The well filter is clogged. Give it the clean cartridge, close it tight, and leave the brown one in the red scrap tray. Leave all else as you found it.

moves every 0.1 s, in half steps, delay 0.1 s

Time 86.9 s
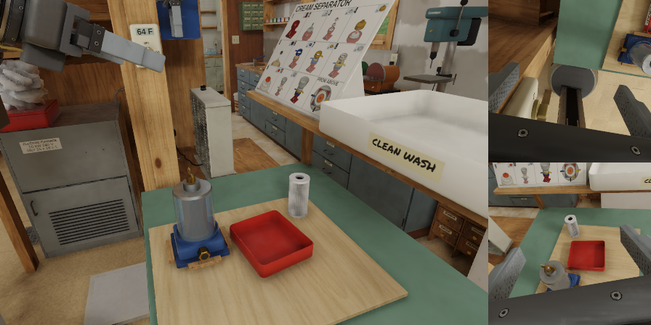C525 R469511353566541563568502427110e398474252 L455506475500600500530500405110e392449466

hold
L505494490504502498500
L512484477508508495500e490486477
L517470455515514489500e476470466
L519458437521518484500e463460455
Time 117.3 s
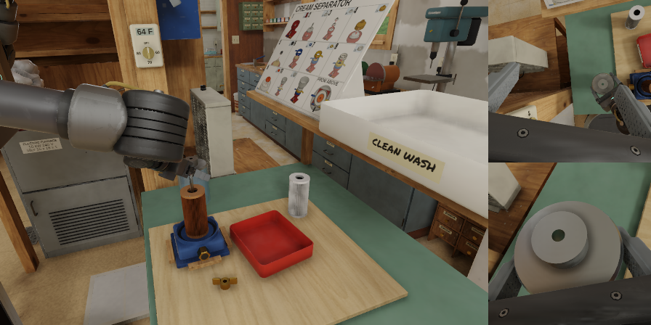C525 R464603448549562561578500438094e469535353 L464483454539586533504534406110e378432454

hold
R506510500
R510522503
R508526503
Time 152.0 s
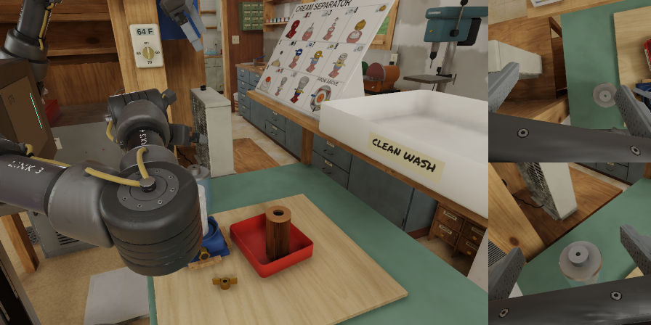C525 R460570434519546587598501478110e478550317 L475509459539586533504534406110e388457459

R497586520473526506500
R499582508479520506500
R500562500485514507500
R502536498492508503500
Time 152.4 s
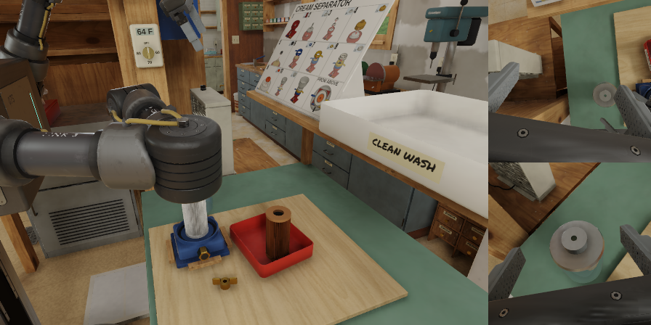C525 R459585438529560575593500463110e483542341 L474508459539586533504534406110e388457459

hold
hold
hold
hold
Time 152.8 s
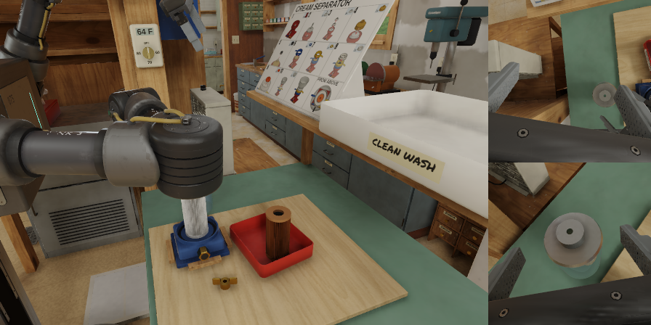C525 R460588437531562572592500461110e483543344 L474508459539586533504534406110e388457459

R503518508
R509538519
R514562529
R515574535e481596491
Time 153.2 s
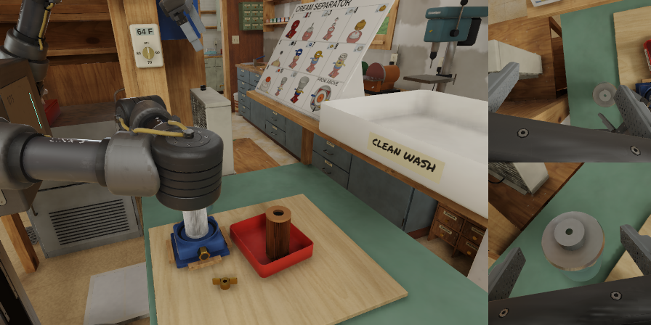C525 R461593440531562572592500461110e483547344 L474508459539586533504534406110e388457459

R515574535e477592490
R514562531500500500500e477578492
R510548525
R507534519
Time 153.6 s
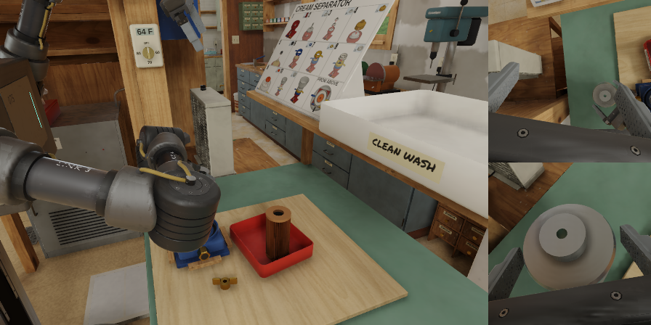C525 R464607447531563572592500461110e479565343 L475508459539586533504534406110e388456459

R503520510
hold
hold
hold
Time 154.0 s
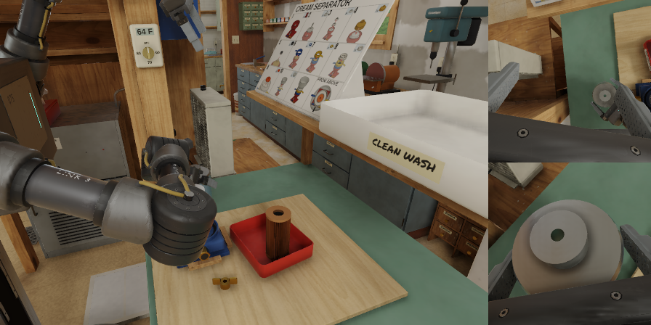C525 R464610449531562572592500461110e477571342 L475508459539586533504534406110e388456459

hold
R500498500500500500477
hold
hold
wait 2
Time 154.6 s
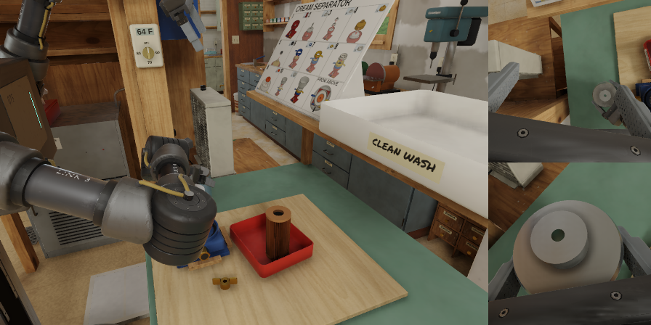C525 R464610449531562572592500461094e477571342 L474508459539586533504534406110e388456459

hold
hold
R500500500500500500504
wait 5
R500482500
R498460500500498500500
R501430492500494500500
